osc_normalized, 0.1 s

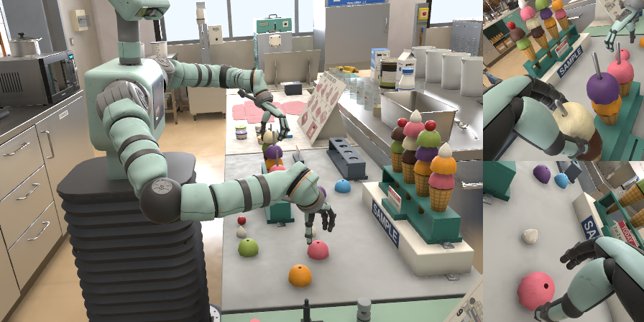R 505 -340 863, 0 0 -100, 71 70 0, 64, tips 12 1 104, 18 78 105, 4 78 105. L 436 36 1002, -19 -31 -93, -86 50 1, 45, tips 13 -7 105, 18 -65 105, 3 -65 105. Base. Camera 317 -1215 1398, 1 94 -35, 100 -3 -6

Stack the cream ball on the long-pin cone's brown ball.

[0.000, 0.000, 0.000, 0.000, 0.000, 0.000, -0.59, 0.000, 0.000, 0.000, 0.000, 0.000, 0.000, 0.000, 0.000, 0.000, 0.000, -0.001, -0.043, 0.000, 0.000, 0.000, 0.24, 0.000, 0.000, 0.000, 0.000, 0.000, 0.000, 0.000, 0.000, 0.000, 0.000, 0.000, 0.000]
